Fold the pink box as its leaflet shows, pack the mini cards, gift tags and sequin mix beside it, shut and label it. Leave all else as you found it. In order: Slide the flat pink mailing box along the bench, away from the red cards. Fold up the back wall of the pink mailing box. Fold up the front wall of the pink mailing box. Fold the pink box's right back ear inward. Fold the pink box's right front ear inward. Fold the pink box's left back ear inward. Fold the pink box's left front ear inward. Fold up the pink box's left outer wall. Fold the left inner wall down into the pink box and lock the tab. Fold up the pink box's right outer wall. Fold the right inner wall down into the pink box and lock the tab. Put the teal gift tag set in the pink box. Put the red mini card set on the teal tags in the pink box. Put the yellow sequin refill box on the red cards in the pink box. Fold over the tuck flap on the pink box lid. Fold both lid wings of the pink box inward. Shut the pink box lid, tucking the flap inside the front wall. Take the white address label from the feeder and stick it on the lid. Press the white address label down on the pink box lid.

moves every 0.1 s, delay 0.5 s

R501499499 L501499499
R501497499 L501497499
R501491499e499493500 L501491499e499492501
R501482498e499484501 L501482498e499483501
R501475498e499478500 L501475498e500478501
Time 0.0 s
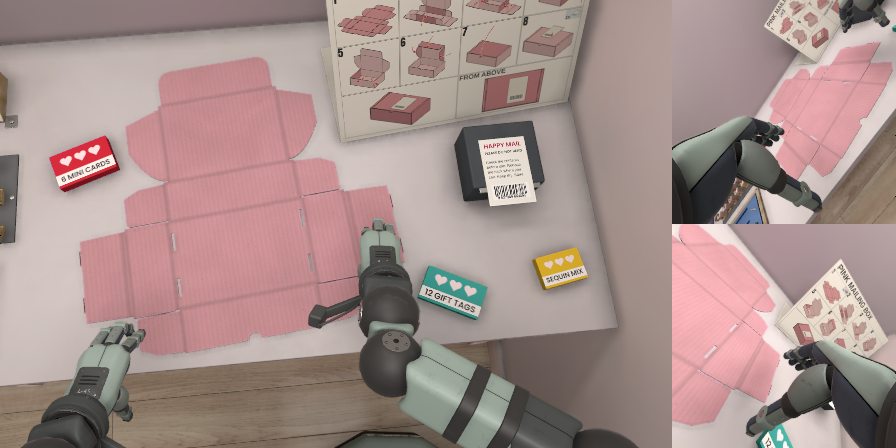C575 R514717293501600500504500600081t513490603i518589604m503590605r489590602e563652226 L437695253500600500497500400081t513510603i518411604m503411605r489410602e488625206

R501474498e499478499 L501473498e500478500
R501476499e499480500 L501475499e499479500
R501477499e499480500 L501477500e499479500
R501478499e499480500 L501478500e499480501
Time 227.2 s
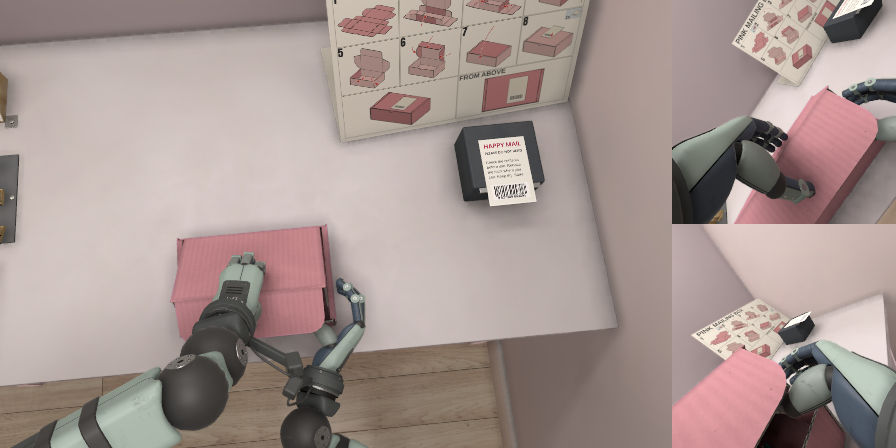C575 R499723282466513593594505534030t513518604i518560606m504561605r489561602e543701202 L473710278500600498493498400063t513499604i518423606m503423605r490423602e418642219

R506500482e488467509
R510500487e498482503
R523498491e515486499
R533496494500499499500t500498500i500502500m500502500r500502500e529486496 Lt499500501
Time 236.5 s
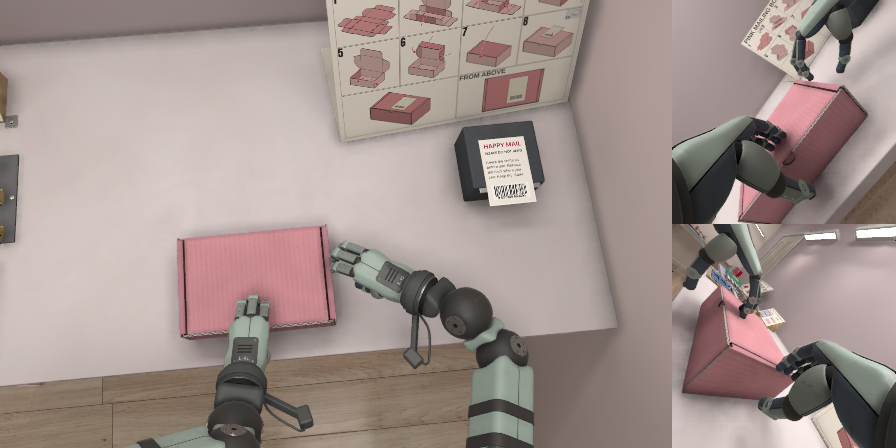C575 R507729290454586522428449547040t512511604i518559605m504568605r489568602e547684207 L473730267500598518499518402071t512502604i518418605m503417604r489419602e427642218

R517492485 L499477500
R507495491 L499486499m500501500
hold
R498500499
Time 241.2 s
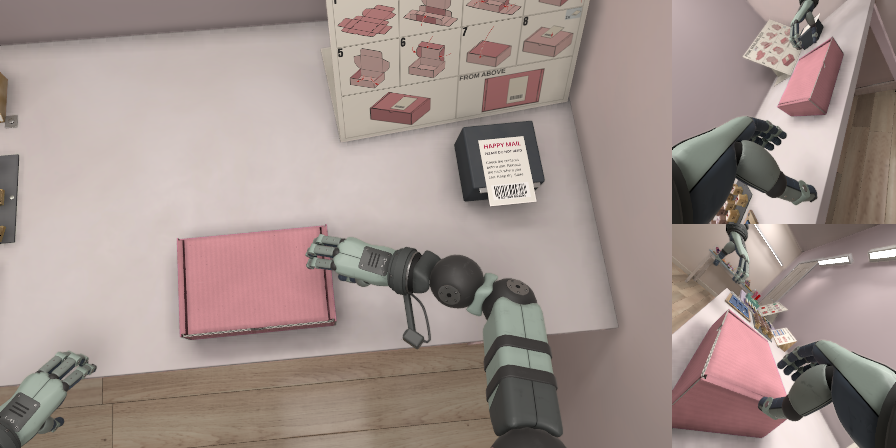C575 R499722291450586511419450531044t512511604i518567606m504568605r489568602e549663226 L410717246506599512455514412070t512502604i518420605m503419605r489419602e361648161

R515497501503507502500t500504500i500496500m500496500r500496500
R529495503505513504500t500505500i500495500m500495500r500495500
R536493504507515505500t500505500i500494500
R536494504507515505500t500504500m500495500r500496500
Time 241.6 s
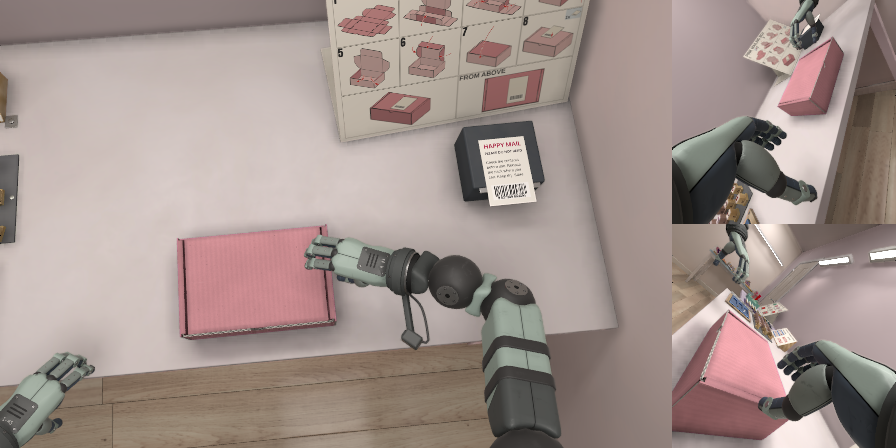C575 R498722291451586511419450531044t512511604i518567606m504568605r489568602e549663226 L410717246506599512455514412070t512502604i518420605m503419605r489419602e361648161

R536494505507516504500t500504500r500496500
R536495505507516504500t501508499i500494499
R535495505507516505500t500499500i500499500r500500501
R536494506507516505500t500501500i500499500r500500501
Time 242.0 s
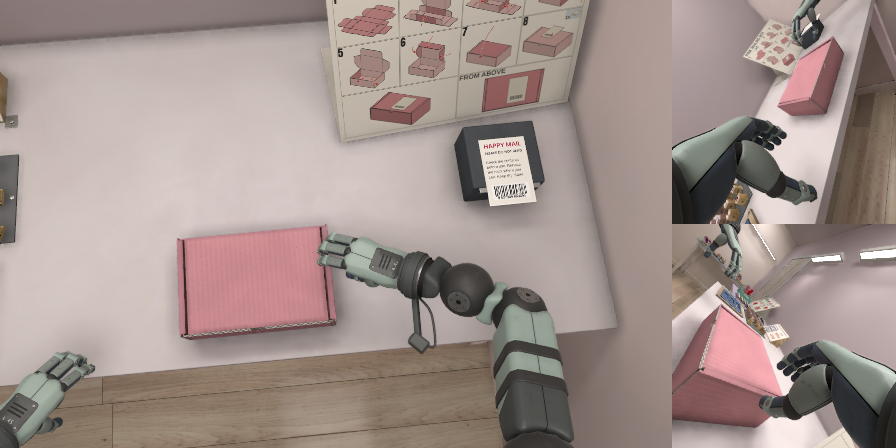C575 R506721293450584522425445538036t513514604i518563606m504564605r489564602e554657224 L410717246506599512455514412070t512502604i518420605m503419605r489419602e361648161

R535494505507516504500t499498500i500502500
R534495505507516504500r500499500
R534495506507516505500
R534494506507516505500
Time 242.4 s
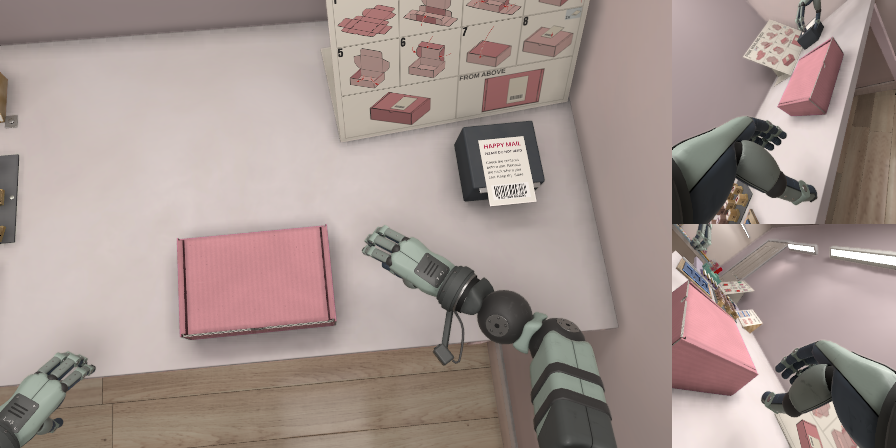C575 R520719295451578540437437546028t513519604i518559605m504560605r489561602e560654221 L410717246506599512455514412070t512502604i518420605m503419605r489419602e361648162

R534494505507516505500
R534495505508516504500
R534495506507516504500
R533494506507516505500
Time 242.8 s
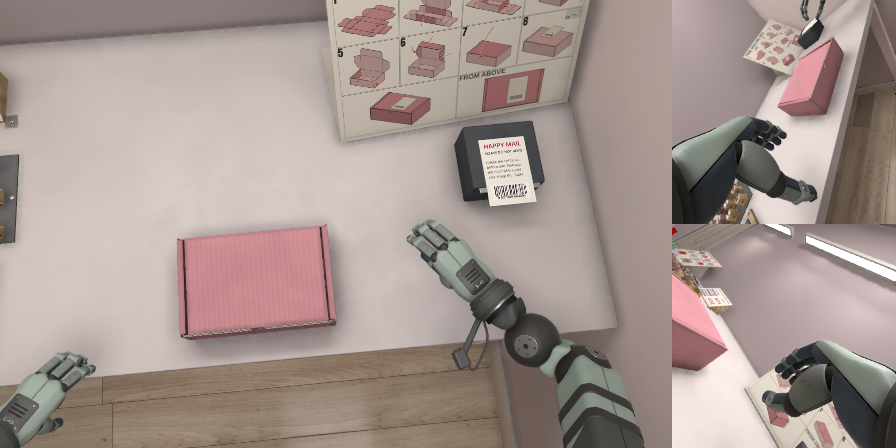C575 R537716299460569560456428553028t512519604i518559605m504560605r489561603e570654217 L410717246506599512455514412070t512502604i518420605m503419605r489419602e361648162

R534494506507516505500
R534495506507515504500
R534494506506512503500
R532495506504509503500
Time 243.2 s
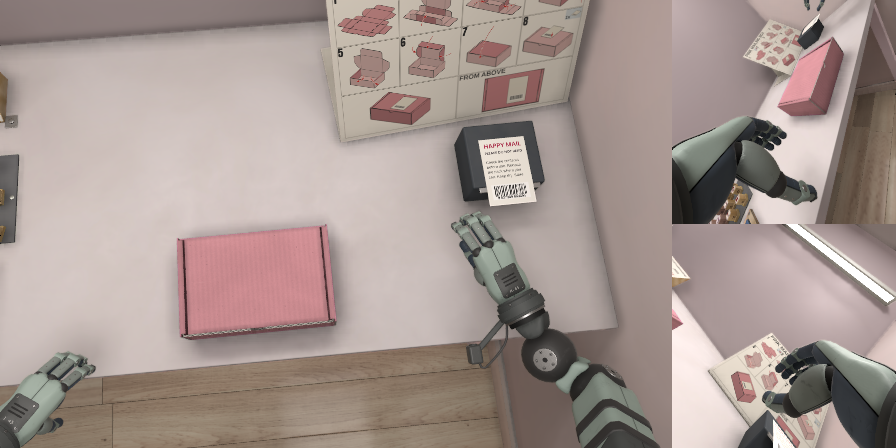C575 R552714302472559576474419553028t512519604i518559605m504560605r489560603e575657214 L410717246506599512455514412070t512502604i518420605m503419605r489419602e361648162

R520496503502505502500
hold
hold
hold
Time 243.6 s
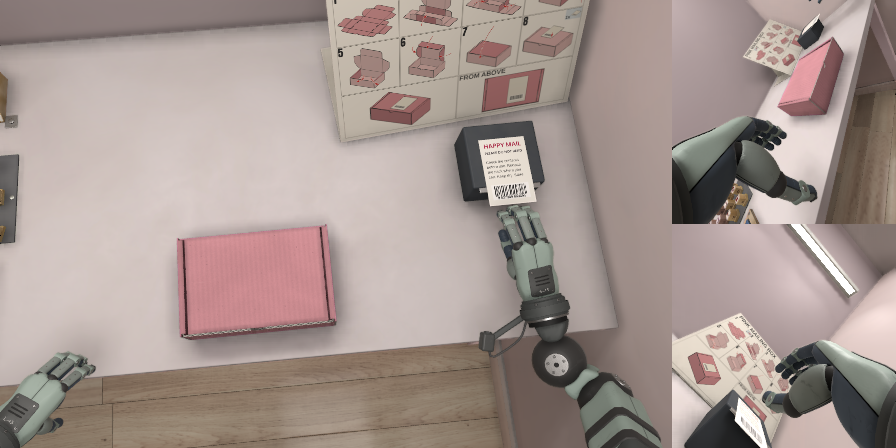C575 R567711305486550586491413549028t512519604i518559605m504560605r489560603e579662212 L410717246506599512455514412070t512502604i518420605m503419605r489419602e361648162

hold
hold
R500499500
R499499500
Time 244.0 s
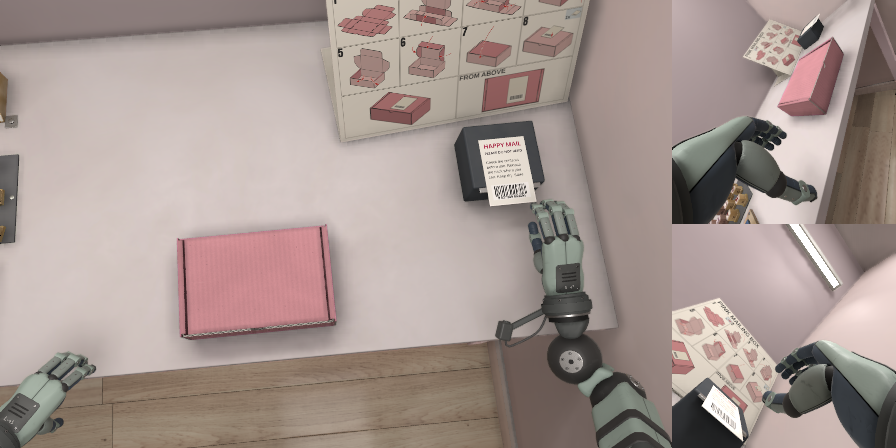C575 R575710307491547588496412547028t512519604i518559605m504560605r489560602e580663212 L410716246506599512455514412070t512502604i518420605m503419605r489419602e361648162

hold
hold
hold
R500512501
R501524503
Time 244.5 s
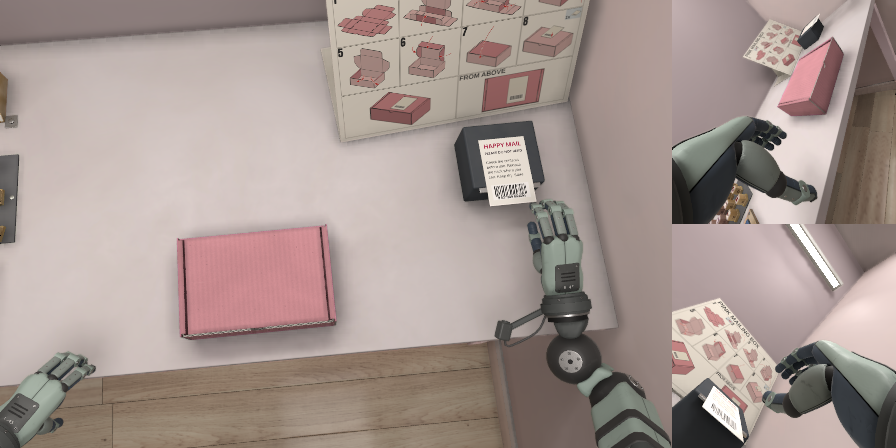C575 R575710307491547588495412547028t512519604i518559605m504560605r489560602e580663212 L410716246506599512455514412070t512502604i518420605m503419605r489419602e361648162

R501529504
R501528505
R500527507
R499525510
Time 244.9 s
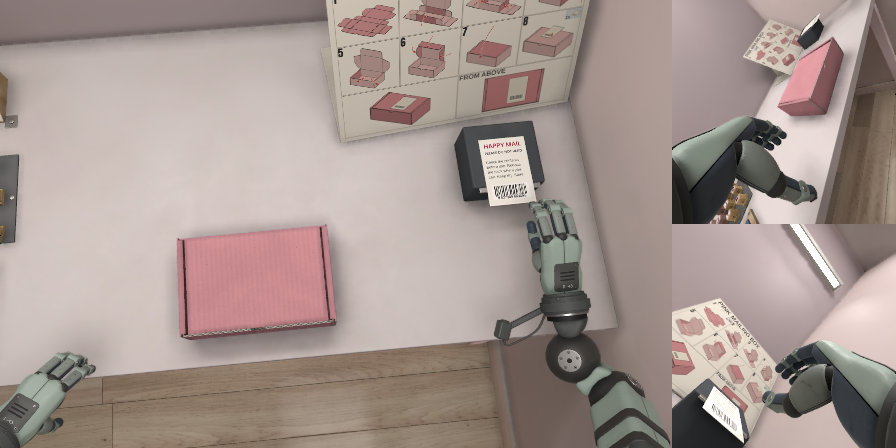C575 R574710307491547588495412547028t512519604i518559605m504560605r489560603e580663212 L410716246506599512455514412070t512502604i518420605m503419605r489419602e361648162

R498517517
R498509522500501500500
R497503520
R498500514i500499500m500499500r500497500
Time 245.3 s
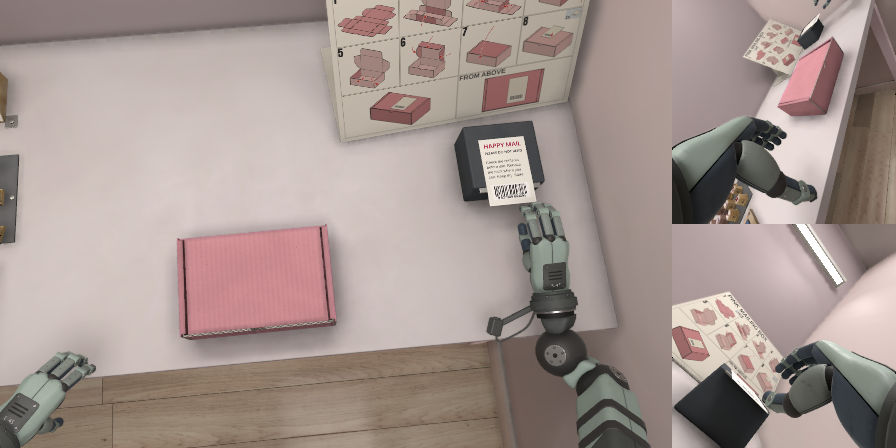C575 R575725310490547588495412547028t512519604i518559605m504560605r489560602e576678214 L410717246506599512455514412070t512502604i518420605m503419605r489419602e361648162

R499498508t500501500
R500499504t501505500i500497500
R500499502t500500501i500499500
Rt500502500i500499500m500497500
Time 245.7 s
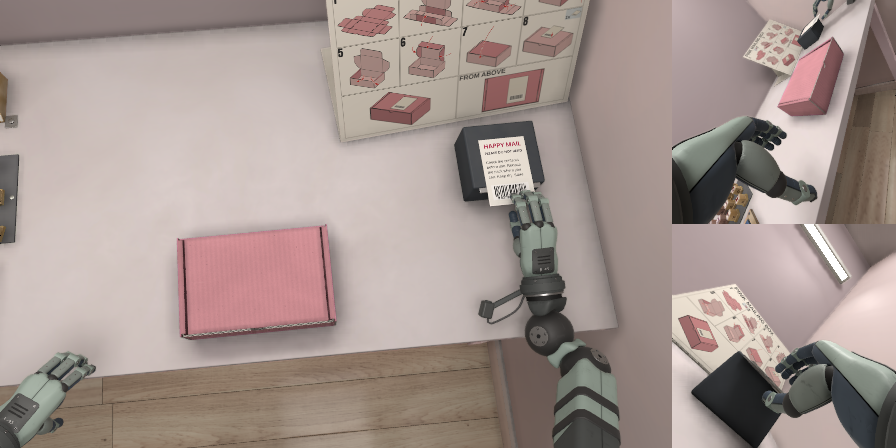C575 R574730319491547588495412547028t512519604i518559605m504560605r489560602e571689215 L410717246506599512455514412070t512502604i518420605m503419605r489419602e361648162

Rt500507498i500496499
Rt500501500i500499500m500499500r500498500
Rt500503500i500496500m500497500r500494500
R500498498t500501501m500496500
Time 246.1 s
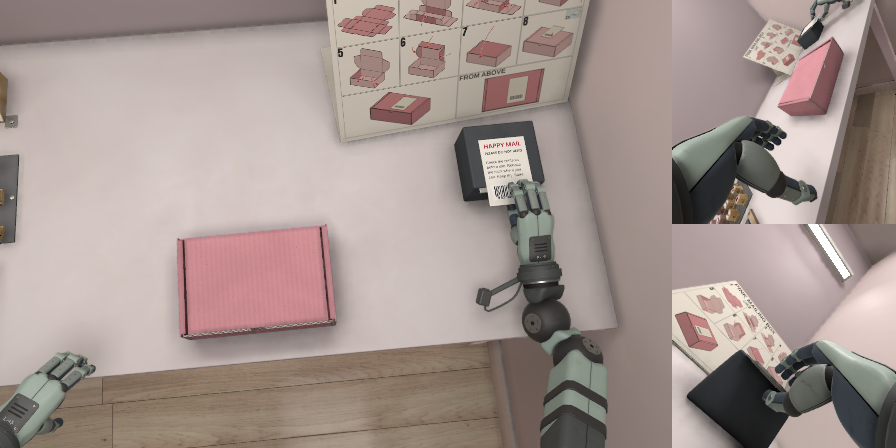C575 R574730322491547588495412547024t513521604i518557605m504559605r489557602e568693215 L410716246506599512455514412070t512502604i518420605m503419605r489419602e361648162

Ri500496500m500495500r500494500
Rt500503500i500496500m499495500r500494500
Rt500504500i500496500m499495500r500494500
Rt500504500i500496500m500495500r500494500
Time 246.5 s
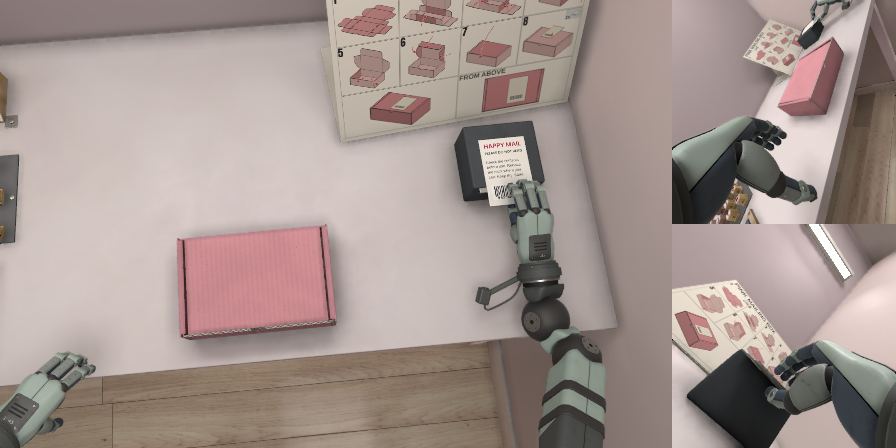C575 R573730322491547588495412547020t512524604i518555605m504557605r489555603e568693215 L410717246506599512455514412070t512502604i518420605m503419605r489419602e361648162

Rt500504500i500496500m500495500r500494499
Rt500504500i500496500m500495500
Rt500504500i500495500m500495500r500499499
Rt500504500i500495500m500495500
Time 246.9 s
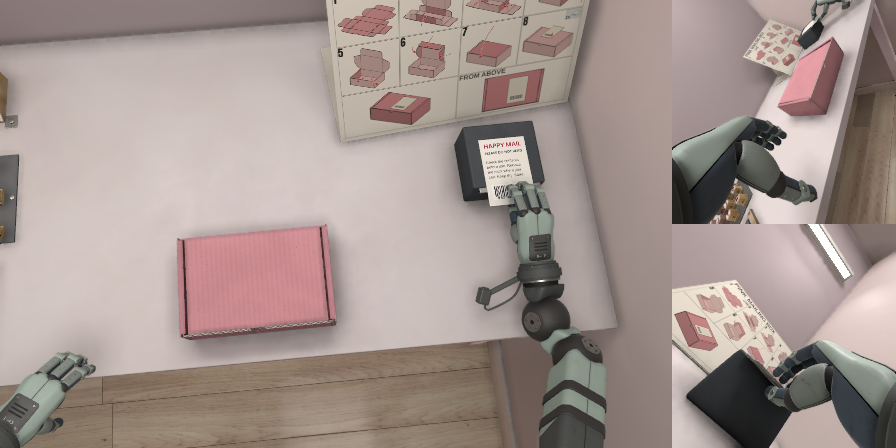C575 R574730322491547588495412547011t513527604i518550605m503550605r489548603e568692215 L410717246506599512455514412070t512502604i518420605m503419605r489419602e361648162

Rt500504499i500498499m500498499r501499500
Rt501513495i499494497m501496497r501498499
Rt502520491i499490495m501494496r501497499
Rt502519491i499489495m501493496
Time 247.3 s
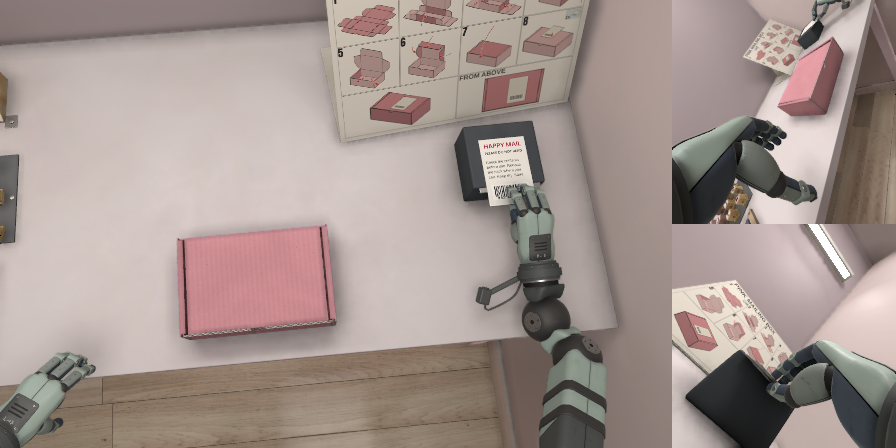C575 R574730322491547588495412547003t513531604i518546605m503546606r489544602e568692215 L410717246506599512455514412070t512502604i518420605m503419605r489419602e361648162

Rt502519492i499488495m500491496
Rt502518492
hold
Rr500497498
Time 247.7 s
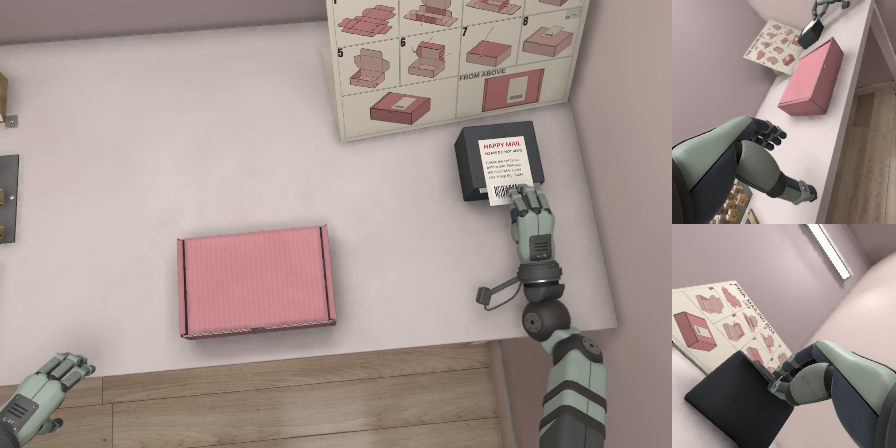C575 R574729322491547588495412546000t513534604i518544605m504545605r490544602e568692215 L410717246506599512455514412070t512502604i518420605m503419605r489419602e361648162

hold
hold
R500497498
R500491498
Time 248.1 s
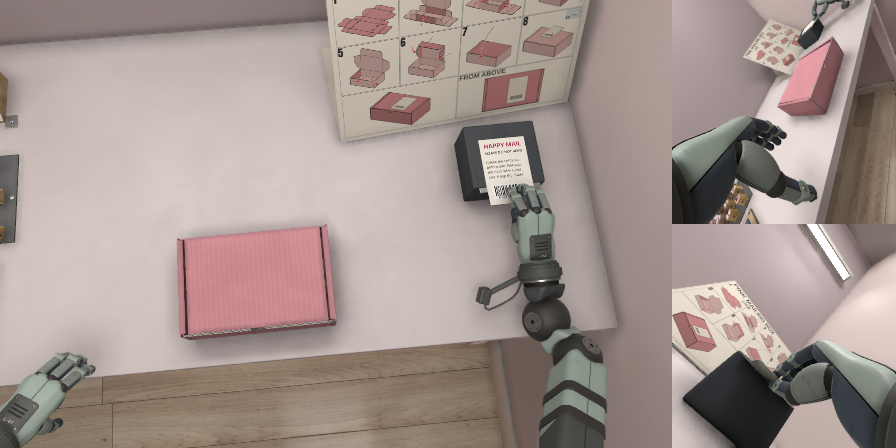C575 R574729322491546588495411546000t513535603i519544605m502545606r490543602e568692215 L410717245506599512455514412070t512502604i518420605m503419605r489419602e361648162

R500483497
R500474495
R500465493r501500500
R500460493
R500458493
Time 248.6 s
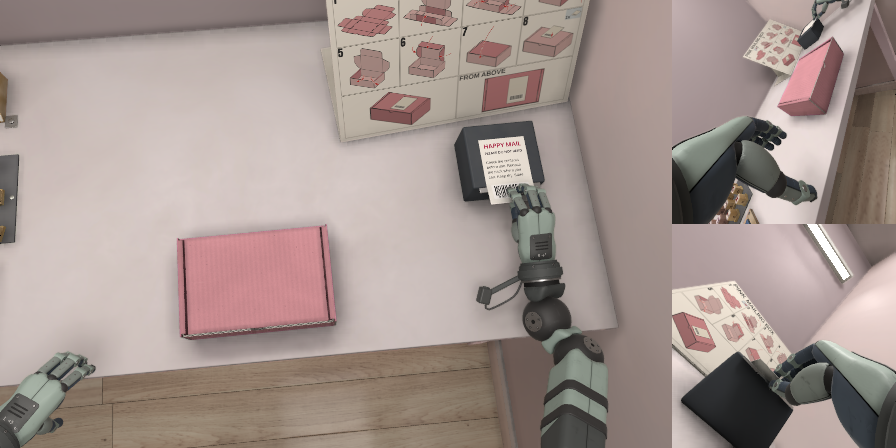C575 R574728322491547588495412547000t513535603i519543605m502543605r489543601e569690216 L410717246506599512455514412070t512502604i518420605m503419605r489419602e361648162

R501461494
R500475495e508480494
R500490497
Ri498488494
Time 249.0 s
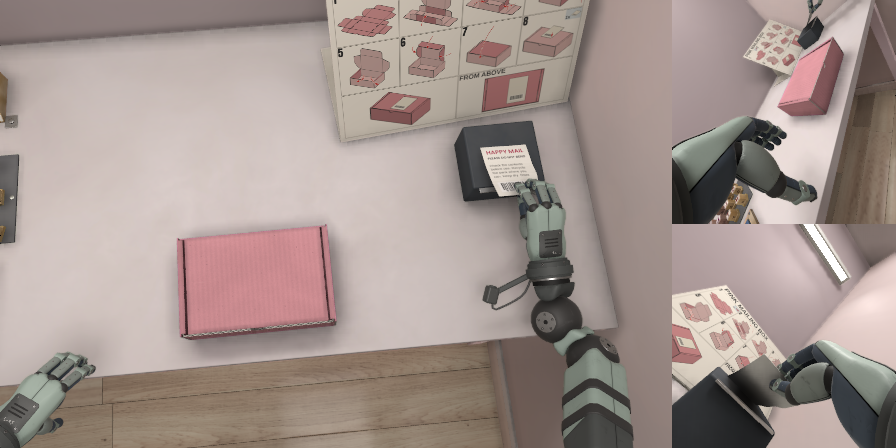C575 R574715320491547588496412547000t513536603i519543605m502543605r490541600e574674216 L410716245506599512455514412070t512502604i518420605m503419605r489419602e361648161

hold
hold
Rm502492495
R490499496
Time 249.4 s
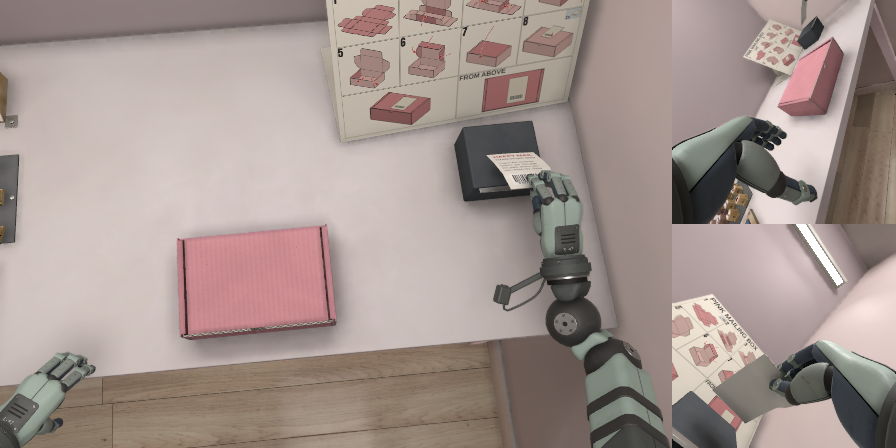C575 R574704319491547588496412547000t513536603i519543605m502543605r490542601e577663214 L410716245506599512455514412070t512502604i518420605m503419605r489419602e361648162

R474500490501500499500
R462499486
R458499484500500499500
R457499484500500499500
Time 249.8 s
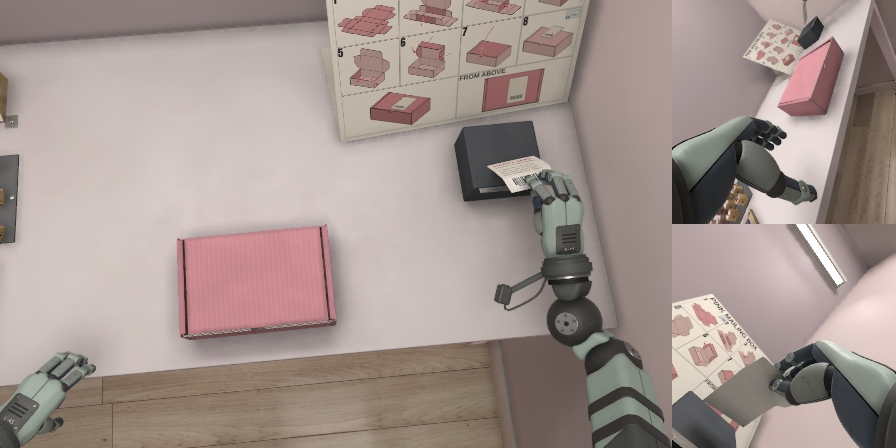C575 R574704319491547588496412547000t513535603i522541604m503544606r490542601e577663214 L410717246506599512455514412070t512502604i518420605m503419605r489419602e361648162

R458500484500501499500t503517492i494489494
R459501484500501499500
R459500484500500499500
R458500484500500499500t505517492i498490495
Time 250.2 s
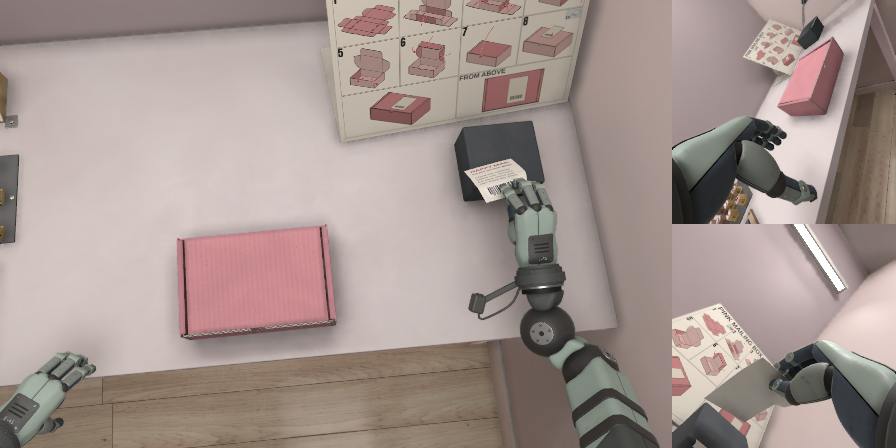C575 R560705314492547588495412547000t513535603i522541604m505544605r490542601e574658215 L410717246506599512455514412070t512502604i518420605m503419605r489419602e361648162

R459500485500500498500e481500508
R458500485
R459501484500500499500
R459500484
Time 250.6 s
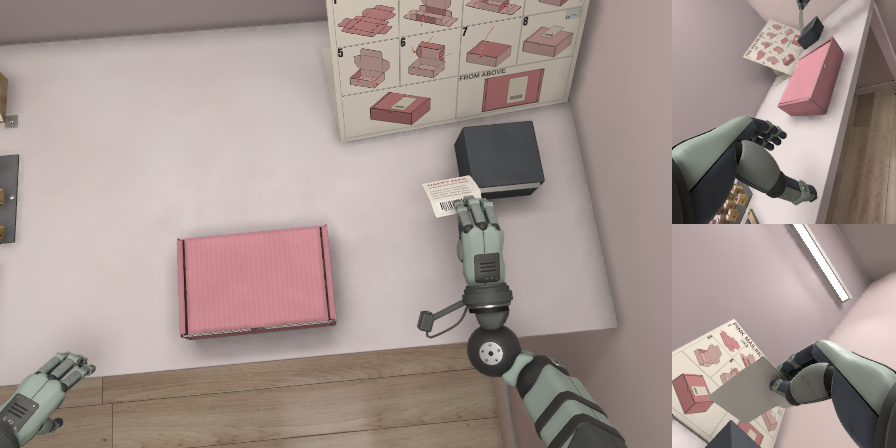C575 R542705308494547588494412547000t513535603i517543604m505544605r490542601e568654218 L410717246506599512455514412070t512502604i518420605m503419605r489419602e361648162

R459500484501500499500t502516493i502489495m499494497
R459500484
R459501484500501499500
R460500484500501499500
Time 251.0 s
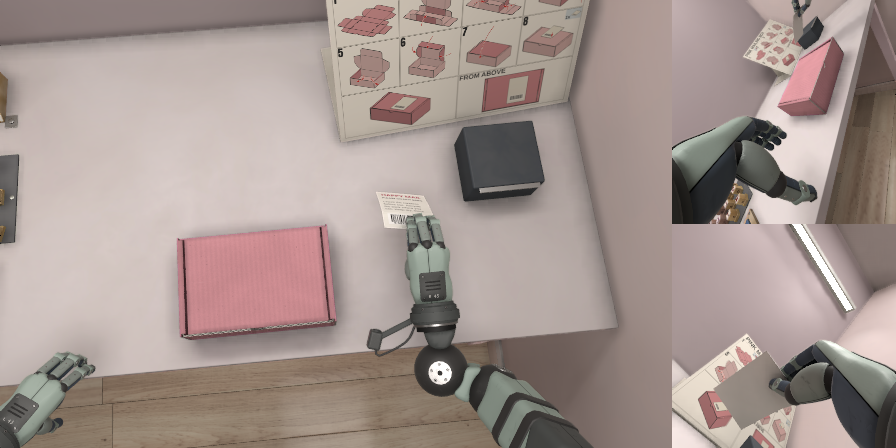C575 R526705303495547588492412547000t514536603i514543604m505542604r490542601e561653221 L410717246506599512455514412070t512502604i518420605m503419605r489419602e361648162

R460500484t499516493i500487494m501496498
R459500484500500499500
R459501484
R461501484500500499500
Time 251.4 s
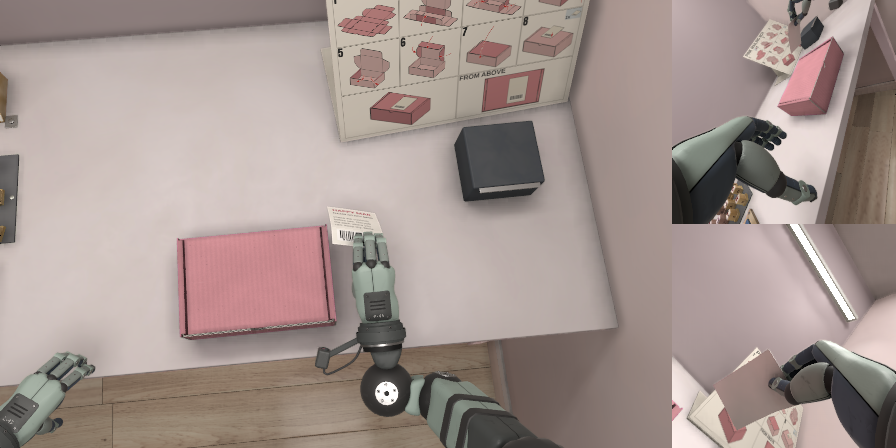C575 R506705296496547588491412547000t515536603i516544605m503541604r490542601e544653225 L410717246506599512455514412070t512502604i518420605m503419605r489419602e361648162

R460500484
R469499487
R486500493t498515493
hold
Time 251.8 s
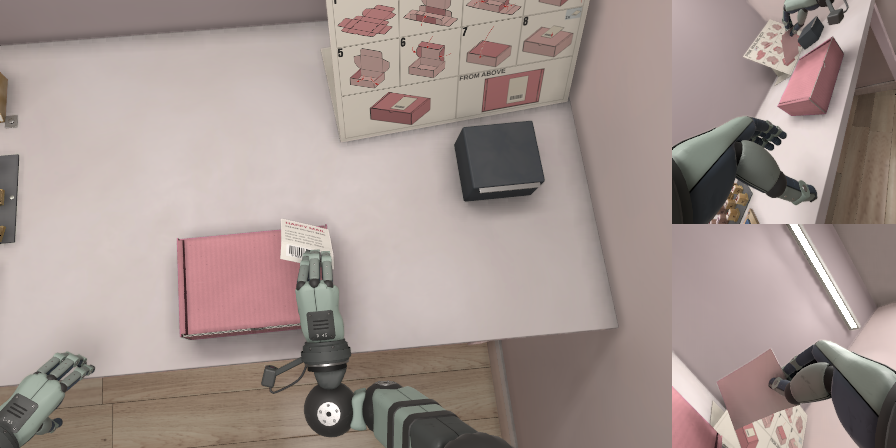C575 R488706290497547588490412547000t515536603i514544605m504541604r490542601e532654226 L410717246506599512455514412070t512502604i518420605m503419605r489419602e361648162

R502499499500500500500
Rt497515493i502486494
hold
R502501499501498498500
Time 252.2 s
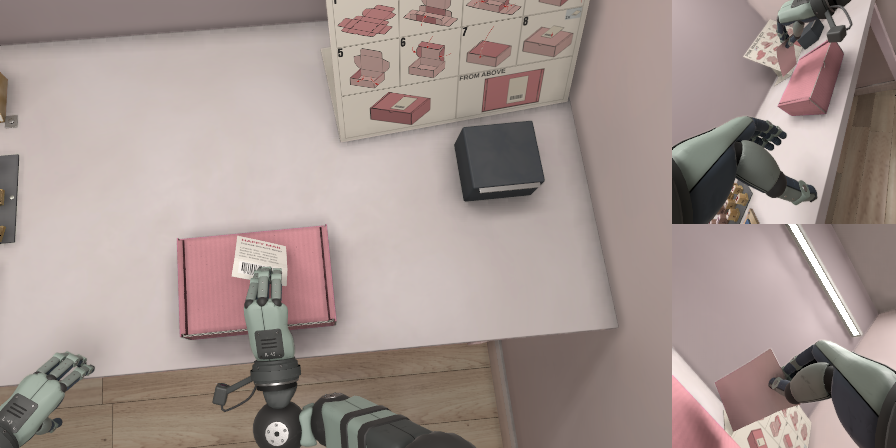C575 R475706285498547588489412547000t515536603i514544605m504541604r490542601e526656226 L409717246506599512455514412070t512502604i518420605m503419605r489419602e361648162

R503502499501493494500i496491495m500493496e501500500
R503503499501490491500t500517492i495495497
R503503499501489490500
R503503498501489490500t503516493i497492497
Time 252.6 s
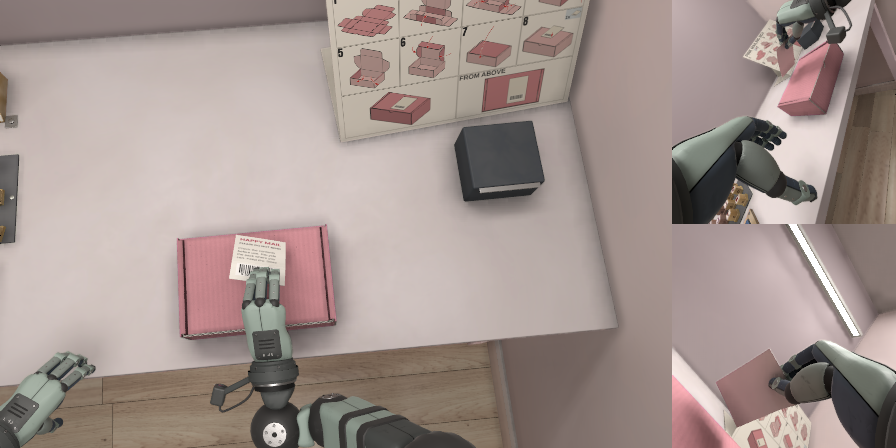C575 R476706285498547588489412547000t515535603i521543605m504543605r490542601e526656226 L410717246506599512455514412070t512502604i518420605m503419605r489419602e361648162

R503503498501489491500i498490495m501491495
R502502499501491493500
R502502499
hold
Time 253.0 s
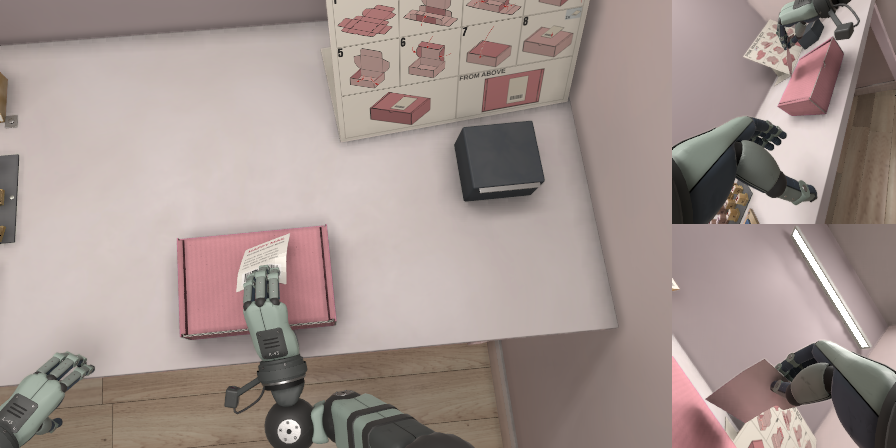C575 R476707286492547588474414543000t510536603i519543604m503544605r490542601e527654225 L410717246506599512455514412070t512502604i518420605m503419605r489419602e361648162

Rt504516493i498490496m499490495
hold
hold
R502499498t505517493i500488494m501492495
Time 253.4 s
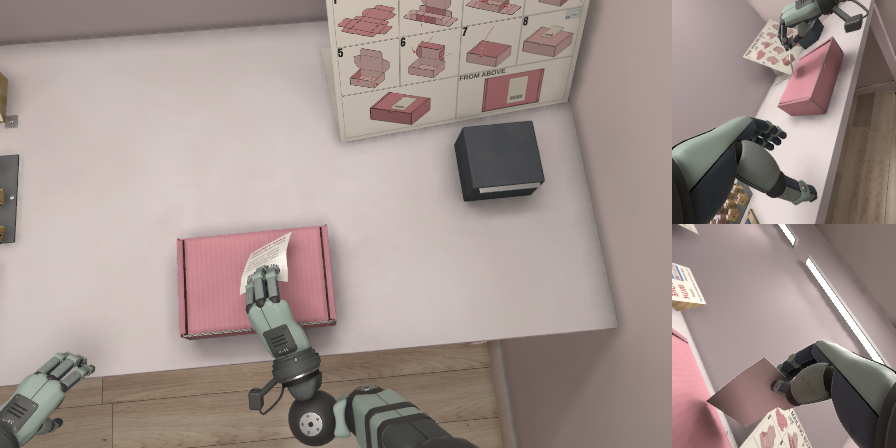C575 R476708286486547587460417538000t511536603i518542604m505544605r490542601e527652225 L410717246506599512455514412070t512502604i518420605m503419605r489419602e361648162

L502499499
R502499498
Ri496490495m502493496 L502499498
hold
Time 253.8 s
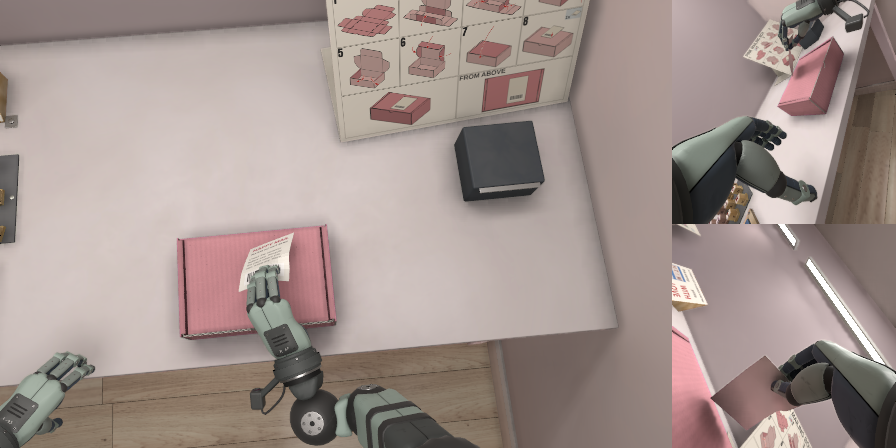C575 R476709286486547587460417538000t510536603i516543605m502543605r490542601e527652225 L410717246506599512455514412070t512502604i518420605m503419605r489419602e361648162

L501499499
R501500498500500501500
R501501499500503507500
R501503499499506512500
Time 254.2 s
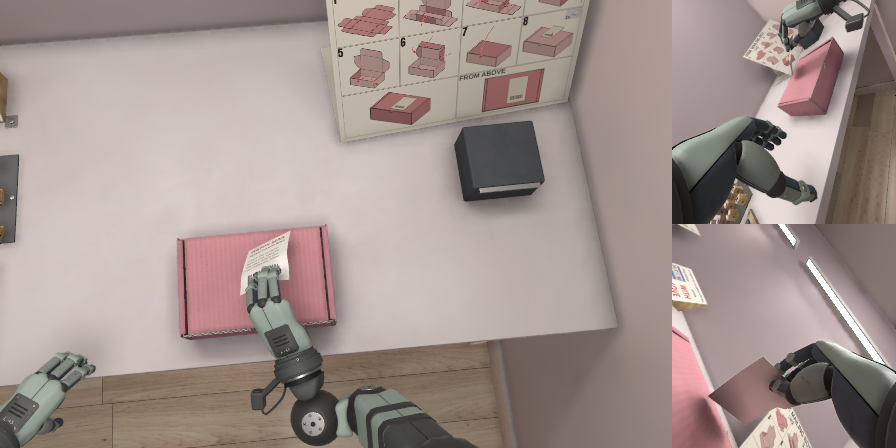C575 R477708286487547587460417538000t512535604i521542604m502543605r490542601e527652225 L410717245506599512455514412070t512502604i518420605m503419605r489419602e361648162

R501507498499505509500e488510499
R501508498e490505498
R501507498
R502508497
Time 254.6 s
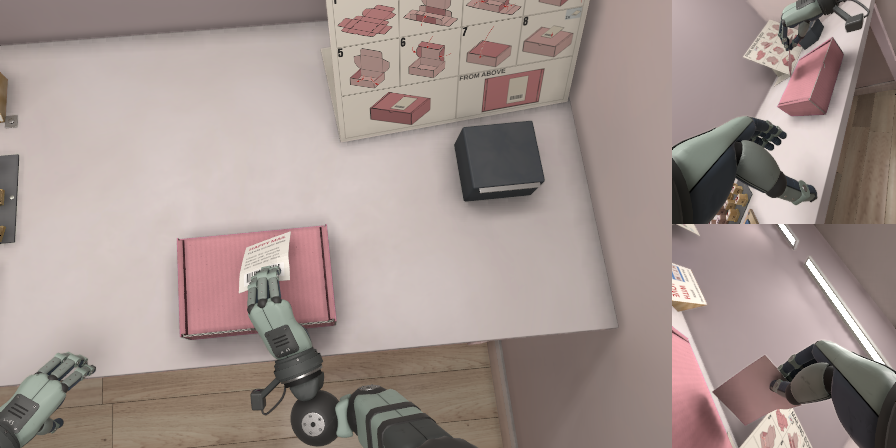C575 R477709286486546587464415539000t512535604i517543605m502543605r490542601e526653225 L410717245506599512455514412070t512502604i518420605m503419605r489419602e361648162

R503512492
R502515488e477505495
R502519486e476506495
R502520486e480509495
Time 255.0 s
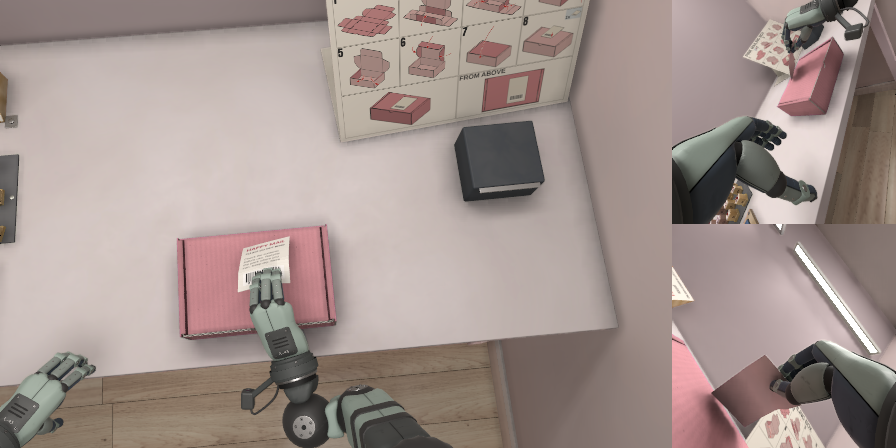C575 R476712285486546588472413541000t512535604i517543605m502543605r490542601e521655225 L410716245506599512455514412070t512502604i518420605m503419605r489419602e361648162

R503519488
R503516492
R502510495
R502505496
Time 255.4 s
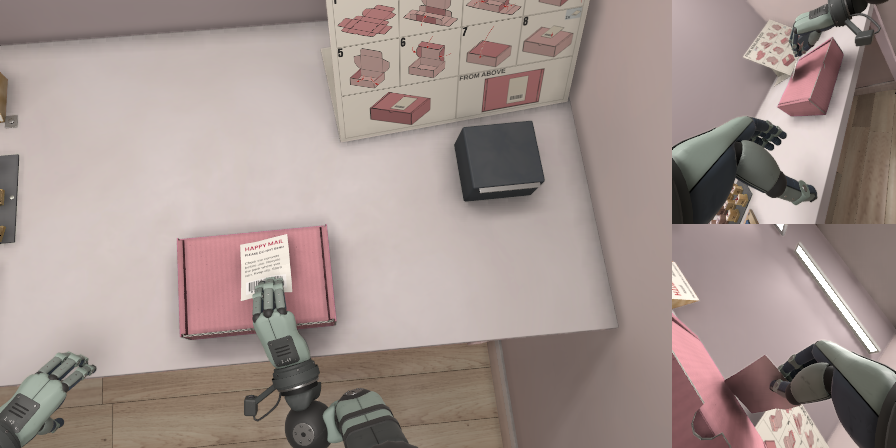C575 R477718282486546588472413541000t512535604i517543605m502543605r490542601e512657223 L410717245506599512455514412070t512502604i518420605m503419605r489419602e361648162

R501501497
hold
hold
hold
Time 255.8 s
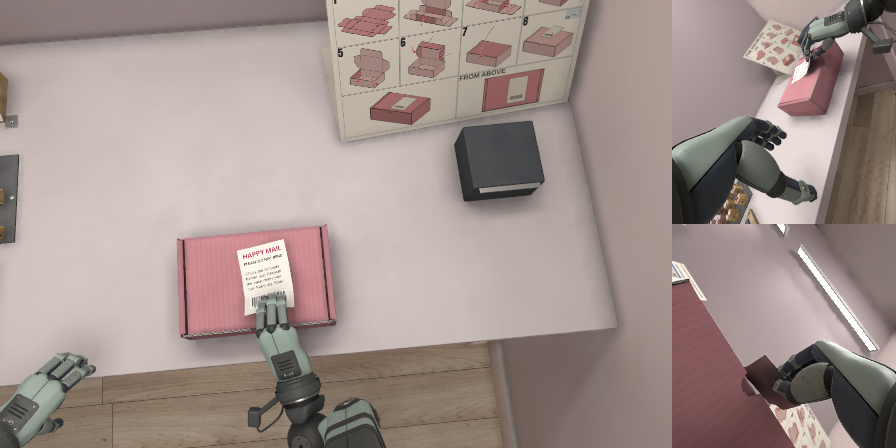C575 R477725279486546588472413541000t512535604i517543605m502543605r490542601e507661221 L410717245506599512455514412070t512502604i518420605m503419605r489419602e361648162

R500500499500503502500
R499499499500506503500
R499499499500507504500
R500499500500507504500
hold
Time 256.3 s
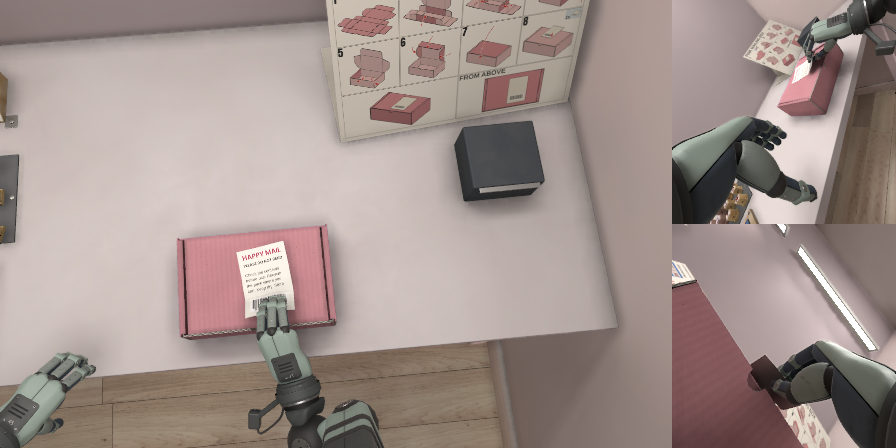C575 R477725278486546588472413541000t512535604i517543605m502543605r490542601e506662221 L410717245506599512455514412070t512502604i518420605m503419605r489419602e361648162

hold
hold
R501499500492500499500t503513494i500491496m502494497
R500498501485500498500t501505498i500497499m501498499
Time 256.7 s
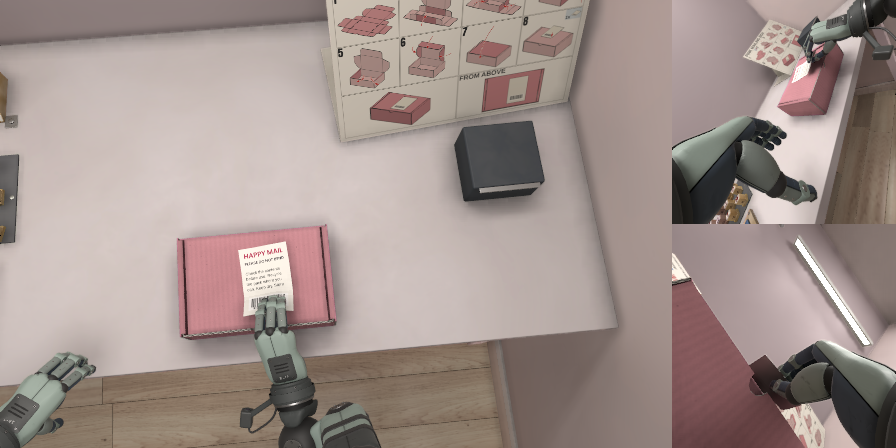C575 R477725278491545589479412543000t512535604i517543605m502543605r490542601e508663222 L410717245506599512455514412070t512502604i518420605m503419605r489419602e361648162

R500494503483500498500t500499500i500501500m499500500
R500494503484499498500m499501500r500501500
R500494504485499499500t500499500i500501500m499501500r500502500
R499495503486499499500t500499500i500501500m500502500
